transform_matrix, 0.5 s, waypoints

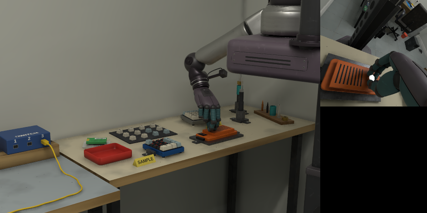R 421 -202 865, 0 0 -100, -86 50 0, 6, tips 15 36 123, 25 57 125, 6 58 125, -10 43 56, -22 42 51. Base. Camera -442 1091 1311, 63 -74 -24, -76 -65 0
matrix: -0.502 -0.865 0.003 0.421 -0.865 0.502 -0.001 -0.202 -0.001 -0.003 -1.000 0.865; gripper: 0.006; thumb: 0.015 0.036 0.123; index: 0.025 0.057 0.125; middle: 0.006 0.058 0.125; ring: -0.010 0.043 0.056; little: -0.022 0.042 0.051
base: 0.000 0.000 0.000

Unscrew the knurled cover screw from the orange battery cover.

matrix: -0.299 -0.954 0.002 0.422 -0.954 0.299 0.003 -0.201 -0.003 -0.001 -1.000 0.867; gripper: 0.018; thumb: 0.015 0.030 0.123; index: 0.025 0.064 0.125; middle: 0.006 0.066 0.125; little: -0.021 0.042 0.051
